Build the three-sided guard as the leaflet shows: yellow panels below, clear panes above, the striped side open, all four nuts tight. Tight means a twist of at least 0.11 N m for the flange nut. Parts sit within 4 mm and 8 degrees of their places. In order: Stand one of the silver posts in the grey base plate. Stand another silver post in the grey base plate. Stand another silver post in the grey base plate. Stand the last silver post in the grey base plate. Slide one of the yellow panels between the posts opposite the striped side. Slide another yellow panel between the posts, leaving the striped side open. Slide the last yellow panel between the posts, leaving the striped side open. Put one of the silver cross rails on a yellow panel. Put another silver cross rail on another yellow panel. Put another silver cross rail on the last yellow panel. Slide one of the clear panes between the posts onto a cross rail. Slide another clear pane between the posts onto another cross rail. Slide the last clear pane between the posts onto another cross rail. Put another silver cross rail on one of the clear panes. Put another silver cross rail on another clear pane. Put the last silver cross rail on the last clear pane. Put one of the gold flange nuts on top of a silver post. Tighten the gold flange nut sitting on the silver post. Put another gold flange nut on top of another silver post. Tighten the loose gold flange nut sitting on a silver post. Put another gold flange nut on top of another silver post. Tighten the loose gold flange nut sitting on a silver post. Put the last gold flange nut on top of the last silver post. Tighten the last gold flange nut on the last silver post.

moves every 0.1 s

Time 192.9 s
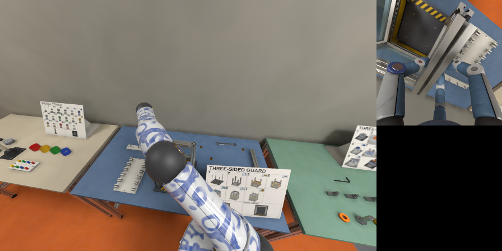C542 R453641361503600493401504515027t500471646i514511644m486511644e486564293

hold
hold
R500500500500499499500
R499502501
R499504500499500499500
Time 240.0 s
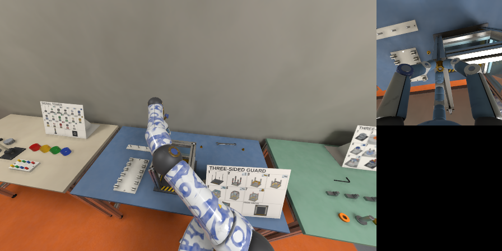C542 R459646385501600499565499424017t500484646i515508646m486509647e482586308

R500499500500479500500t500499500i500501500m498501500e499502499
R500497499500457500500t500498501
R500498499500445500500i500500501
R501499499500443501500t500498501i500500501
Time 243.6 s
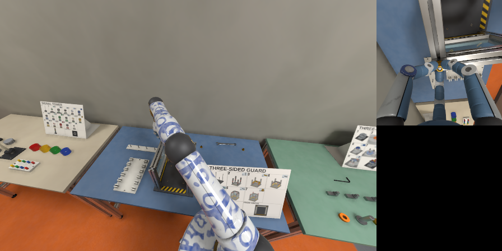C542 R459646386501600499421500439007t500489646i512505646m490507646e493577312

R502500499500560499500t500523485i469485476m529482475
R502500499500560499500i469485475m530481474e492504495
R501500499500560499500
R501500498500560499500i469486476m529480474
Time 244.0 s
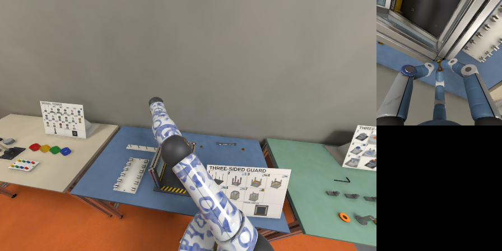C542 R460646386500600500403500523007t500490645i512505646m490507646e490577310

R501501498499560499500
R501501498499559499500
R500501498499559499500
R500501498499560499500e492507497
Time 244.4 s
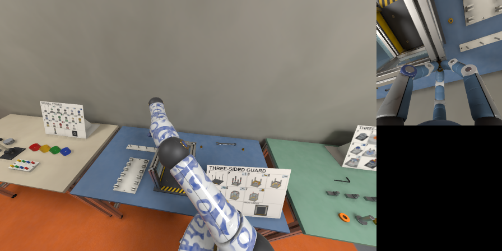C542 R460646385500600500455500589007t500490645i511505646m490507646e488578309

R500501498499560499500
R499501498500559500500
R499501499500559500500t500521486i469487476m528479474
R499501499499559500500
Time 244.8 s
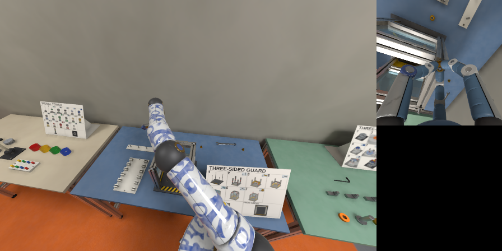C542 R459646385501600500540499592007t500490645i511505646m490507646e485580307

R499501499499558500500e494508499
R499501499500555500500
R499501499500548500500t500522485i468487475m529479473
R499501500500540500500
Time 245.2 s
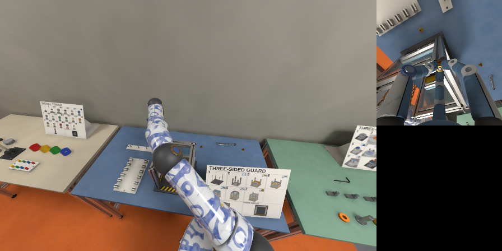C542 R459647385502600500592499539007t500490645i511505646m490507646e483583307

R499501500500531501500
R499501500500525501500
R499501500500520500500
R499501500500516500500i467488475m529478472
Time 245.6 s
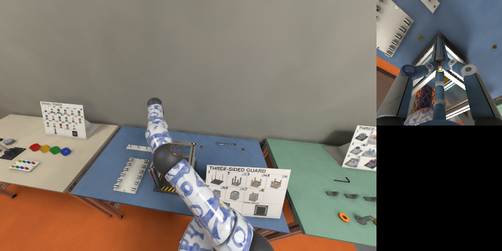C542 R459647385502600500600498504006t500490645i511505646m490507646e483584307

R499501500501513501500
R500501500501511501500
R499501500500509501500
R499501500500509500500
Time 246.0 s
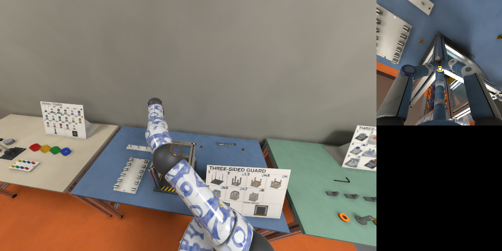C542 R459647385501600500599499488007t500490645i511505646m490507646e483584307

R499501500500509500500
R499501500500509501500e498503498
R500501500500510501500i466489475m528477472
R499501500501510500500
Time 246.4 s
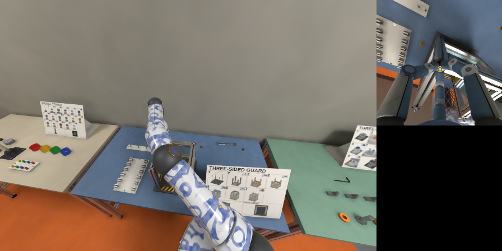C542 R459647385501600500597499474006t500490645i511505645m491507645e482585307

R499501500501509500500
R499501500500509500500
R499501500500509500500
R499501500500510500500i466490475m527477473
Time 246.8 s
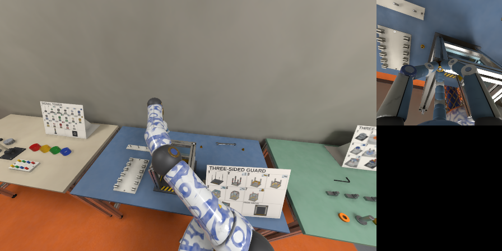C542 R459647385502600500592499462006t500490645i511505646m491507645e482586307

R500501500500510501500
R500501500500510501500
R499501500500510500500i465492475m526476474
R499501500500509500500
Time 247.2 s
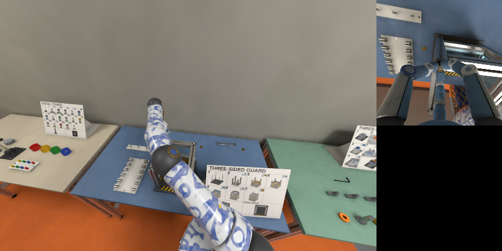C542 R459647385502600500586499449006t500490645i512504646m492508645e482586307

R500501500500509500500
R500501500499509500500
R500501500499507500500t501522485i464493474m525474473
hold
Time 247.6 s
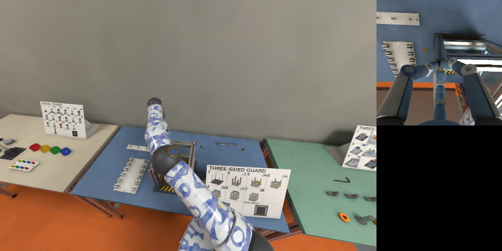C542 R459647385502600500580498440006t500490645i512504645m492508645e482586307

R500501500t501522485i463494474m525473473
Rt501522486
Rt501518489i468494479m523478478
R500499500t500507496i488497494m509491494
R500497500t500499500i500500501m499500500
Rt500499500i501501500m499500500
Rt500499500m498500500
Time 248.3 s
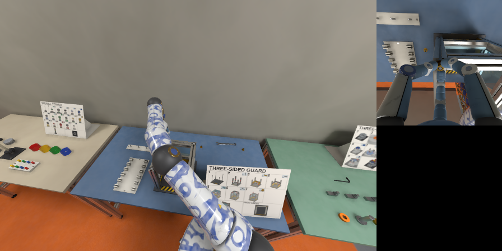C542 R459646385502600500580498440011t500488646i515504647m490510646e482586307

Rt500498499i501501499m499500499
Rt500496499i502502499m497501499
Ri503502499m497501499
Rt500498500i502501500
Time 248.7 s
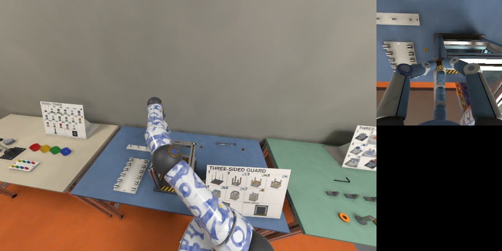C542 R459646385502600500580499440016t500484645i516506645m488511645e482586308

R500498500t500497501i502503501m496501501
R499490499500498500500t500494501i503504501m494501501
R498480498500494500500t500494501m494501501
R493480495499482500500t500496501i502503500
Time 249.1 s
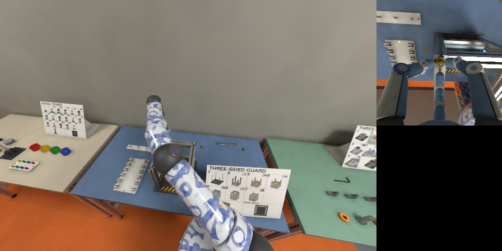C542 R458642385502600500582499443026t500479646i519509646m483512646e483584308

R488487493499469500500
R486494492498461500500
R487496491498459500500e499504501
R488497492498459500500
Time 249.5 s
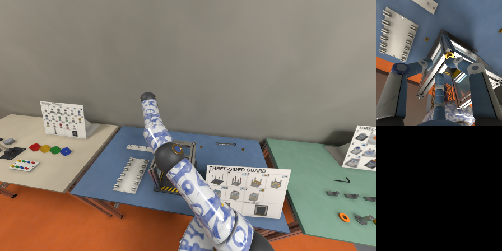C542 R453638382503600498600497492029t500477646i520511646m481512646e484584308

R488498492498459500500
R489498492498458499500
R489499492499458499500
R488501493499458499500
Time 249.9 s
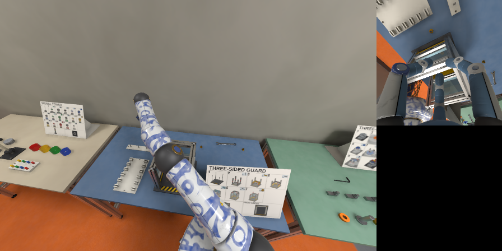C542 R448637379505600498590496544029t500477646i520511646m481512646e483585309

R488504493499459499500
R489509493499459499500
R488515491500459499500
R487528491500460499500e483503481
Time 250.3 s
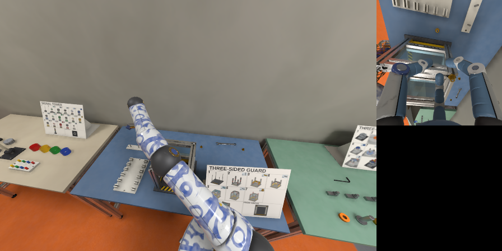C542 R443641375508600501541496591029t500477646i520511646m481512646e480586305

R487542491500463498500e481510480
R490555494501472499500
R494562495501483500500
R497564498501492500500
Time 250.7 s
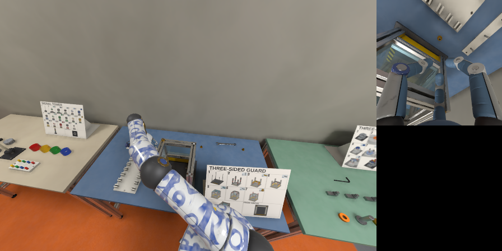C542 R439663373508600504500496600029t500477646i520511646m481512646e473592299

R498564499500497500500
R500563500500499500500
R500558501501499501500e496533503
R500546500
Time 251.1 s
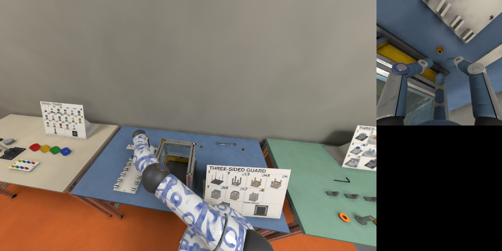C542 R438689372509600505496496600029t500477646i520511646m481512646e471605301

R500533500
R500516500
R500506500
R500500500500500500500
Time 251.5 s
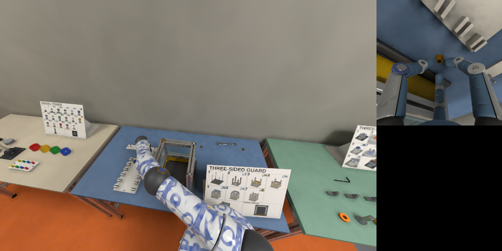C542 R438698372508600505496495600029t500477646i520511646m481512646e471610302

hold
hold
R501507501501500500500
R502516502t500502500i498500500m501498500
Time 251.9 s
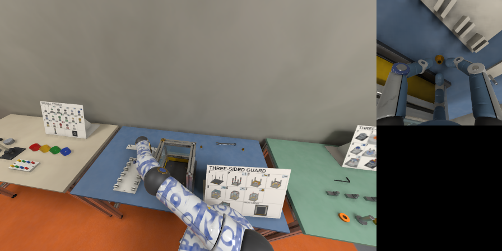C542 R438700373508599506496495600029t500478646i520511646m481512646e471611302

R502519502501500500500t500505500i496498500m503497500
R502516501
R501510500t500505500i496498500m504498500
Rt500505500i496498500m504498500
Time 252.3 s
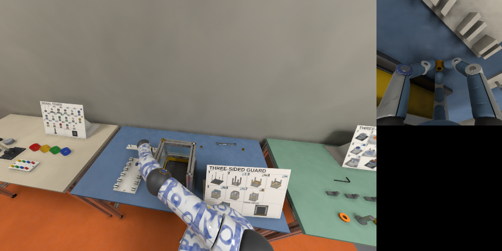C542 R439706373509599506496494600019t500483646i516509646m484509646e472615303

Rt500504500m504498500
Rt500504500i496498500m504498500
Rt500504500i496498500m504498500
Rt500504500i496498500m504498500
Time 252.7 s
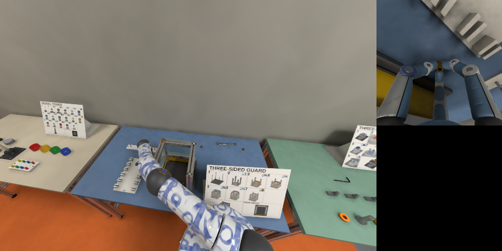C542 R439706373508599506496494600010t500488647i512508647m488507647e472615303

Rt500501500i499499500m501500500
R500499500t500505497i494496496m507496496
R500494500t500509494i488492492m512493492
R500488500t500512493i484490490m516491490
R501485500m515491491
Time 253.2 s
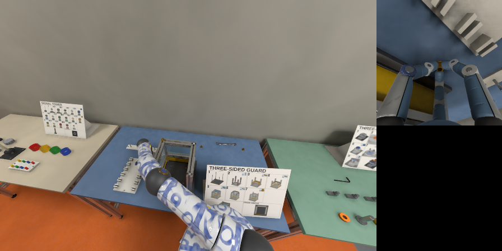C542 R439704373508599506496494600008t500489646i512507646m490506646e472613302

R501487500i484491490
R500491500m514492491
hold
hold
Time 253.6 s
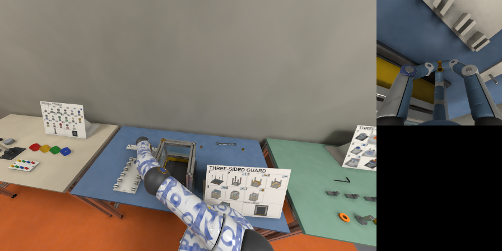C542 R439700373508599506496494600008t500489645i511507646m490506646e471610302

hold
R501487500500499500500
R501472500500497500500
R500457499500496500500
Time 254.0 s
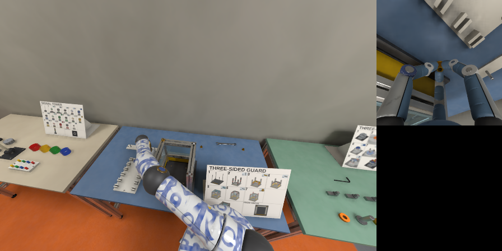C542 R439694373508599507494494600008t500489645i511507646m490506646e471606301

R499449499499495500500e500472492
R500445500499494500500
R502445500500494500500
R504445500500491499500
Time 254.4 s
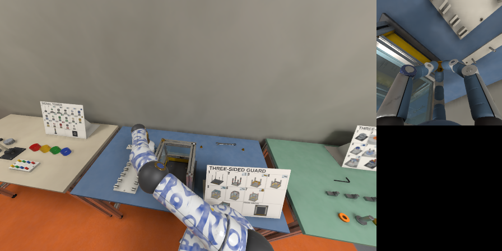C542 R439673373507600507486494599008t500489645i511507646m490506646e472593297

R508446500499488499500
R515448501499482499500
R521453501499476500500e511467492
R524460501499471500500
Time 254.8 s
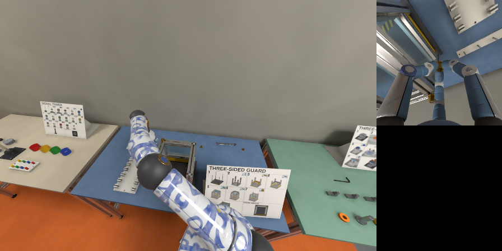C542 R445651373505600508461495592008t500489645i511507646m490506646e476579295

R527469502500469499500
R528477503500469499500
R527482502499468499500
R526486502499468499500
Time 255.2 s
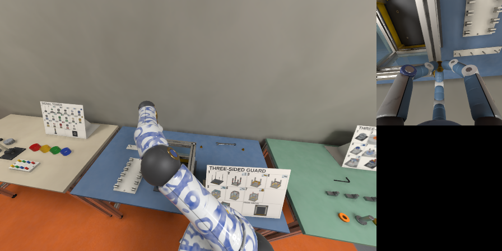C542 R456640374502600509424496565008t500489645i511507646m490506646e483567293

R526489503499468500500
R526491503499469500500e516485501
R526493502500469499500
R525495502500468499500
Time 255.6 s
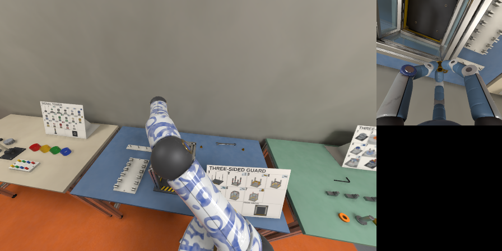C542 R467636375498600508403496524008t500489645i511507646m490506646e490559293

R526496502499468499500
R527497503499469500500
R527497502499469500500
R527497502500468500500
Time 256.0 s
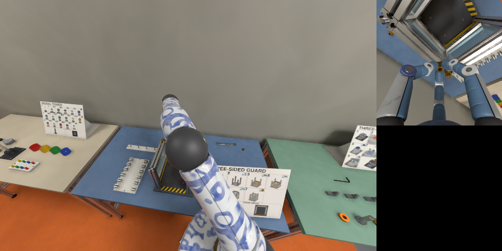C542 R478635376496600505403497477008t500489645i511507646m490506646e499554295

R527498502500468499500t500510495i483490489m514493492e516493504
R528498502500468499500e515495505
R529498502499468499500e516495506
R531498503499469500500e518495507
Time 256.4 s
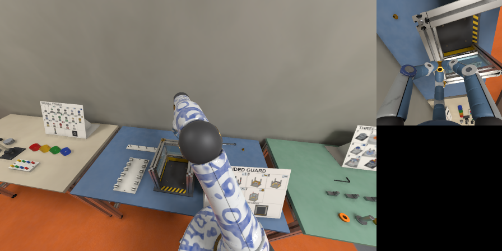C542 R490634377495600502424497435008t500489646i511507646m490506646e506551298

R533500503500469500500e518495507
R534504503500469500500
R534508503500470499500
R527514503500478499500
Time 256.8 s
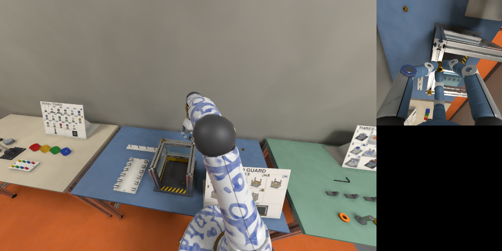C542 R504636378495600499460497408008t500489646i511507646m490506646e514549301

R516517501500487500500
R506512500
R502505500
hold
